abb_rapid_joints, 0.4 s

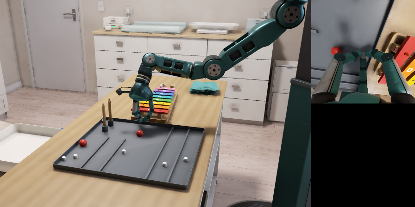R joints -55 45 57 35 -82 118, 348 496 827, 0 0 -100, 47 -88 0, 11, tips 0 -12 152, 13 7 152, -12 7 152. Torso joints 625. Base. Camera -761 1054 1366, 81 -46 -35, -49 -87 0
MoveAbsJ [-55.2,44.6,56.7,35.3,-82.2,118.3], vmax, fine, tool0;
g_MoveTo 10.5;
Set_thumb [0.0,-11.7,152.0];
Set_index [13.0,7.5,152.0];
Set_middle [-12.1,7.0,152.5];
Set_torso [624.8];
Set_base [0.0,0.0,0.0];

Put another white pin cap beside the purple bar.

MoveAbsJ [-48.9,44.1,74.3,31.9,-92.3,133.8], vmax, fine, tool0;
g_MoveTo 0.0;
Set_thumb [0.0,-2.9,147.4];
Set_index [0.9,1.0,145.2];
Set_middle [0.2,0.4,145.5];
